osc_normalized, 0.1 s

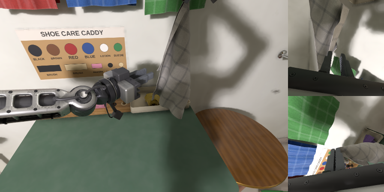R 519 -193 1257, 87 -4 -50, -41 -62 -66, 2. L 517 -92 1052, 53 -85 0, 84 53 4, 22. Base. Head -10 37. Camera 126 -15 1264, 79 -14 -60, -17 -98 0

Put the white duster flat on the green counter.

[0.000, 0.000, 0.000, 0.000, 0.000, 0.000, 1.00, 0.010, -0.008, -0.004, 0.016, -0.024, 0.001, 0.60, 0.000, 0.000, 0.000, 0.000, 0.000]
